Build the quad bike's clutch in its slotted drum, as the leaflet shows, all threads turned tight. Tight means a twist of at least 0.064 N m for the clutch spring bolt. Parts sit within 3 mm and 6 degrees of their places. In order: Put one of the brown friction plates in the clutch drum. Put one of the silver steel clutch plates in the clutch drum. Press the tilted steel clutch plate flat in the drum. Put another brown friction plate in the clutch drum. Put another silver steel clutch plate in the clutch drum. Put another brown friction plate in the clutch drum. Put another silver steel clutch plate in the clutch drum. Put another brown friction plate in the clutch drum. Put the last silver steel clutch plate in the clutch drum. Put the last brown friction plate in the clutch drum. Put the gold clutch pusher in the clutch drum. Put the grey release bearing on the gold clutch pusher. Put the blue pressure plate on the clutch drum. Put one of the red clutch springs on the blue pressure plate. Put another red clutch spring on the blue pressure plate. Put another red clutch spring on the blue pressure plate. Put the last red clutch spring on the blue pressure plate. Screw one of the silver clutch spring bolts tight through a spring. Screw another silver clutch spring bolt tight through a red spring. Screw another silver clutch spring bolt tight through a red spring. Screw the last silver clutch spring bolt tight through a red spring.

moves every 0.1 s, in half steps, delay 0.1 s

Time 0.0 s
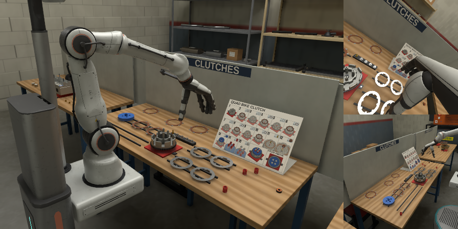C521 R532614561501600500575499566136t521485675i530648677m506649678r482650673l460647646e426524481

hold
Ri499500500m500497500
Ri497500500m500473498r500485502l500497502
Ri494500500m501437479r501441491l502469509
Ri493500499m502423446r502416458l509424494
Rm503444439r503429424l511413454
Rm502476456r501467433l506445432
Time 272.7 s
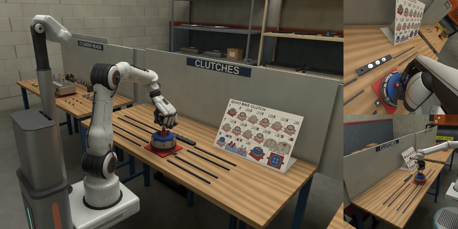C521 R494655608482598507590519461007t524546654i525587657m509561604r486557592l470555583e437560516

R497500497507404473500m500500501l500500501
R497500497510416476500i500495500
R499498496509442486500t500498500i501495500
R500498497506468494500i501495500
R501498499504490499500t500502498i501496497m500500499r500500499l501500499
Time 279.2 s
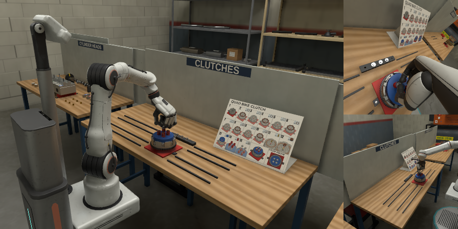C521 R494655608483598508592518464000t524552654i526580656m509561597r486557586l471557578e437560516

R497500503499616501500
R499500504499614501500m500501496r500501497l500501497
R500500503499614501500
R501500504499614501500m500501497r499502498
R503500503500614503500m500502498r499502498l500501499
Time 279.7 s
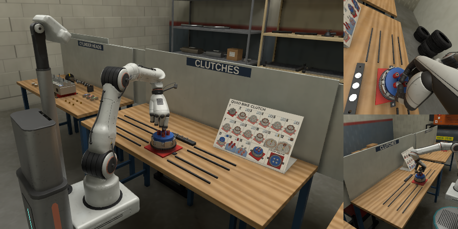C521 R493655608497598519520519404000t524552654i526580656m509562591r486558582l470558574e445567534

R503500503501612501500
R504500501501604501500
R504500501501592501500
R506500500501560501500
R506500497503530500500t502511494i502489494
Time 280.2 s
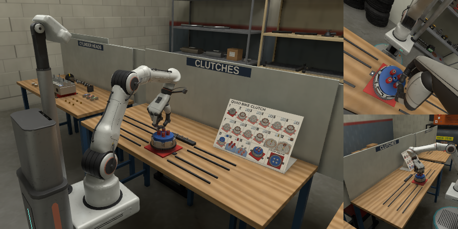C521 R493655610516598511423519439000t524552654i526580656m509564589r486560580l469559573e454572539

R504498496503506500500t500503499i500497499
R506498494503482500500t500499500i500501500
R504496493503446500500t500498500i500502500
R504496493501416501500t500497500i500502500
R503496494500396500500t500496500i500502500
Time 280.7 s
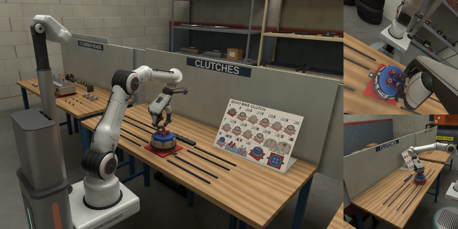C521 R494655609515598513427519435000t524552654i526582656m509564589r486560580l469559573e454571538

R503498494500386500500t500496500i499505500m500499504r500499502l500499502
R500498494500382500500m500499508r501496505l500500504
R503498494499382499500m500499508r500498508l500498505
R503498494499382499500m499500509r500499506l501497508
R504498496499382499500m499499508r500500504
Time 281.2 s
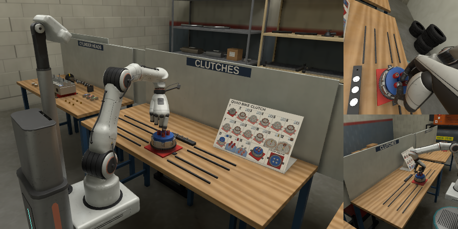C521 R494655609495598520520520404007t524547654i525587657m509563596r486557585l469559576e445567533

R504496496500382497500m500498506r500500503l500500504
R503496497501382499500i500499500m500499504r500500503l501500503
R501498499499386490500r500500503
R501500499499386479500t500501501i500498500m500501502r500500504l501499502
R497500500502392473500t501504501i501495500
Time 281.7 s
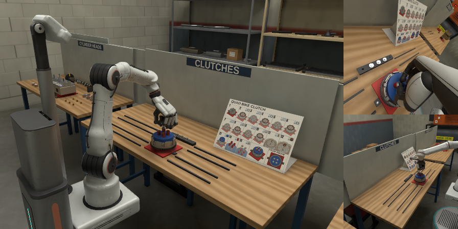C521 R494655608483598504595517475006t524547654i525588657m509561604r486557591l470556584e437560515

R496500499507406473500i501495500
R497500497510420479500t501504500i501495500
R499498496509446489500t500498500i500495500
R500498497506472494500i500498500
Rt500504498i501494497m500500498r500500499l500500499
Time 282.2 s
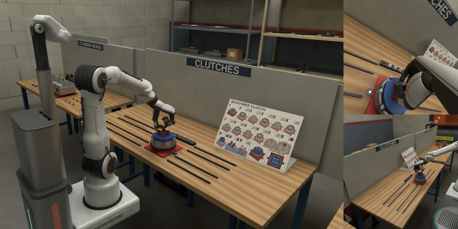C521 R495655608502600500585498552001t525550655i526583657m509562605r486557594l470555585e429558496

R500498497t501513494i502489493m500500495r500500496l501500496
Rt502519491i503483489
Rt502515492m500500495r500500496l501501496
R499498499500510503500t502516492i503483490m500500495r500500496l501501496
R499498499497534508500t502513494i503485492r500500496
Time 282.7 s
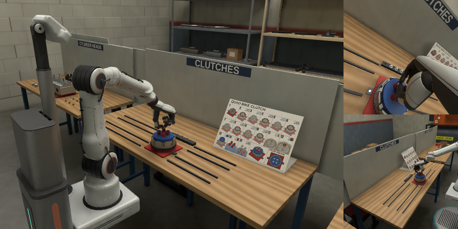C521 R495655608503600502583496556000t524552653i526581656m509562600r486557590l470556581e429558495

R501498499494554511500i503486493m500500496r500501496l501501497
R501498499494560514500t502514493i503484491m500500496r500501496l500501497
R501498499496570516500t502517492i503483491m500500496r500501496l500501497
R501498499497590523500m500500496r499501496l500501497
R500498497501606524500m500501496l500501497
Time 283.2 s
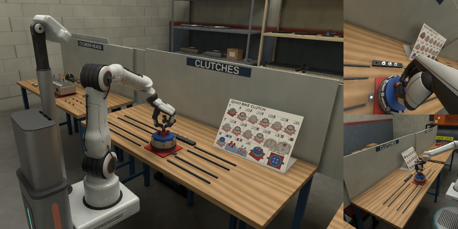C521 R494655608492600500599508511000t524552654i526580656m509562593r487557583l470558575e433558506

R500500497503616514500i504483490r499502498
R496500499499618504500
R496500501499618501500
R497500503499616501500t503518490m500501499r500502499l500501500
R499500501499616501500
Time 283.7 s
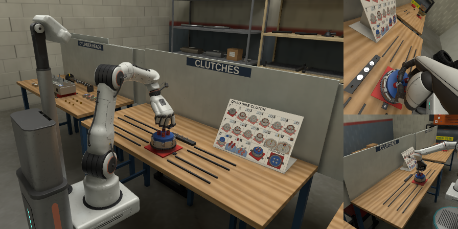C521 R493655608490598517556519420000t522552655i535577656m509563589r486559580l469559573e441564526

R500500503500618503500t506518489
R500500503500618503500
R500500503500616503500t508518489
R503500503500606503500
R503500503503596503500
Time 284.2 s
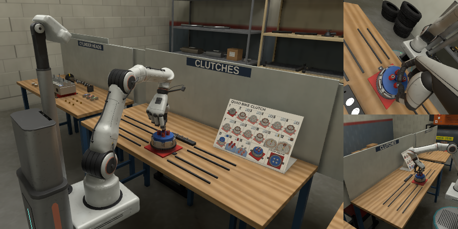C521 R493655609511598516453519414000t521553655i535577656m509564589r486561580l469560572e451571539

R503500500503566503500t508518489
R504500499501534501500t506514492
R504500496503510500500t502505498i497494497
R504498496503490500500t499500500i500501500
R504498496503454500500t500499500
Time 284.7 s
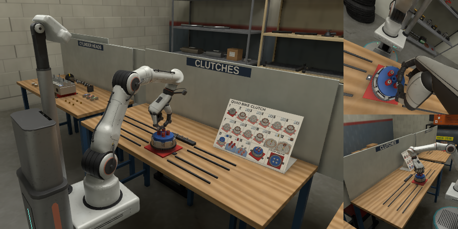C521 R494655610517598509416519449000t523552655i535577656m509564589r486561580l469560572e455572538

R503496494501420501500t500498500i502502500
R501496493501398501500t500496500i501502500
R501498493500386500500t500494500i499507500m500499505r500499502l501498503
R503498494499382499500t501495500i494507501m500498510r500495505l500498504
R503498494499382499500t501497500i493505501m500497511r500497509l501497508
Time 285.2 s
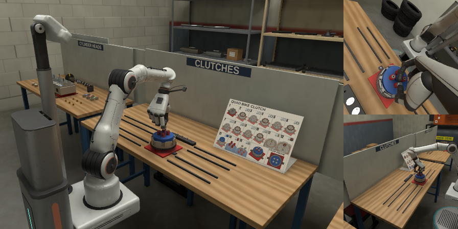C521 R494655609505598519472520406003t523549655i536581656m509564589r486560580l469559573e450570537

R503498494499382499500i493502501m499499510r500499505l500499505
R504498496499382499500t501500500i495501500m499500507r500500504
R504498496500380500500r500500503l500500502
R503498497501382499500i498500500l501500502
R501498499500384492500m500500501r500500503l501500502
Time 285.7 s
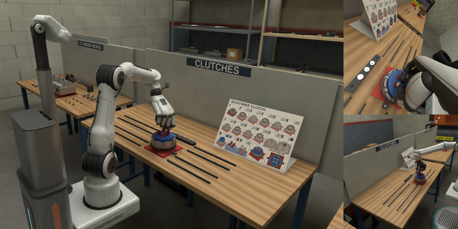C521 R494655609486598514565520426007t524546655i527587657m509561604r486557588l469557580e440563524

R500498500497386480500t500501500i499499500r500500504l501499503
R499498499500392475500t500505500i500494500
R497500497507402473500t500505500
R497502494510414476500t500504500i501494499
R497500494509442486500t500498500i501494499
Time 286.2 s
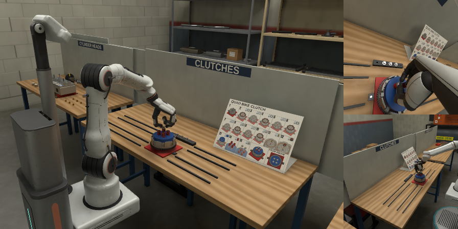C521 R495655608496600498595504530002t525549655i525583658m509561605r486557594l470556584e432558502

R500498497506468494500t500502498i501495497r500500499
Rt501509495i502488494m500500496r500500496l500500497
R497500497501508501500t502516492i503483490m500500495l501501496
R497500497497532506500t502515492i503483490r500500496
R499500499496550510500t502516493i504482490m500500495r500500496l501501496
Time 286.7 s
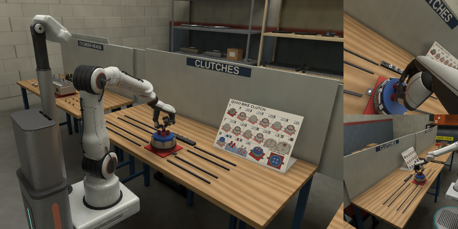C521 R495655608502600501585497553000t525552653i526580657m509561602r486557591l470556582e429558495

R500500500496556513500m500500496r500500496
R500500500496564516500m500500496r500501496l500501497
R501500499497584523500m500500496r500501496l500501497
R500502497500604525500m500500496r500501496l500501497
R499502499501612516500m500500496r499501496l500501497
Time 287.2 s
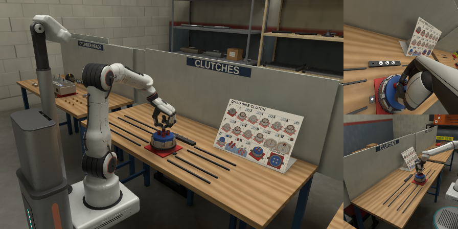C521 R494655608491600501599509505000t525552654i526580657m509561596r486557586l470557577e434559509

R497502500500616506500m500501496l500501497
R496500501499616501500t502517491r499502498
R497500503499616501500
R499500504499616501500m500502499r500502498
R500500506499618501500
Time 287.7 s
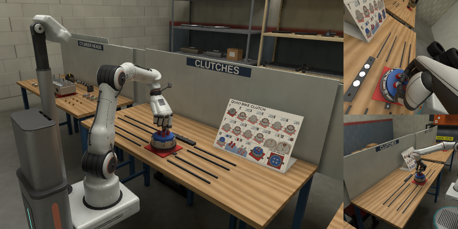C521 R493655608493598518542519411000t525552655i526580657m509563590r486559581l469559573e442565529

R501500504500616503500
R503500506500614503500
R504500504501608501500
R506500503501602501500
R506500500501574501500
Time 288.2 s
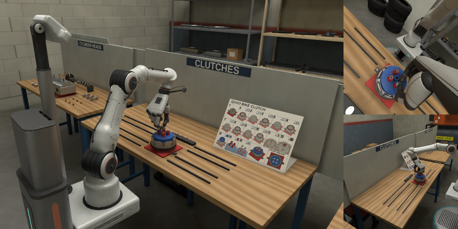C521 R493655609513598514440519422000t525552654i526580657m509564589r486560580l469559572e452571539

R506500497501540501500t501514492i503485491r500501500
R506500497503516500500t500506497i501493497
Rt500499500i500501500r500500499
Rr500499500
Rt500497500i500502500
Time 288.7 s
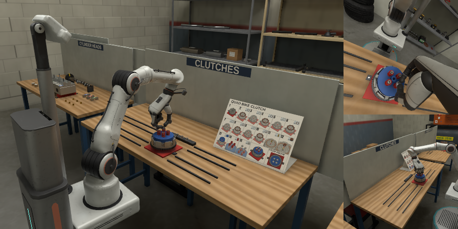C521 R494655610517598509415519450000t525552654i526580657m509564589r486561580l469559572e455572538

Rt500497500i500502499
Rt500495500i499504499m500500501l500500501
Ri499506499m500499507r500497504l501497504
Rm500499508r500498509l501497507
Ri500502500m500500508r500499507l501498505
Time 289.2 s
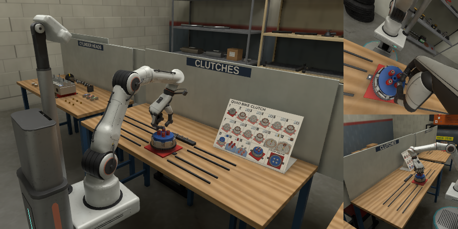C521 R494656610517598509415519450006t524547654i525586656m509564591r486559581l469558574e455572538

Rm500499505r500500504
Rm500501505r500500503l500500502
Rm500500503l500500502
Rm500500503r500500503l500500502
Rm500500502r500500503l501500502
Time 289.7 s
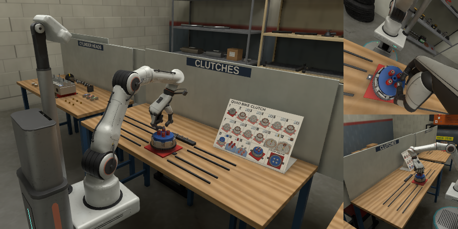C521 R494656610517598509415519450009t524546654i525588656m509563601r486557590l469556580e455572538

R499498496501498501500i500499500m500499504r499500504l501500504
R499496496501466501500t500502499i500498499m500499502r499500502l501500503
R500494494500426500500t500501500i500499500m500499502r500500501
R499494496500404500500
R500498494500398500500t500499501
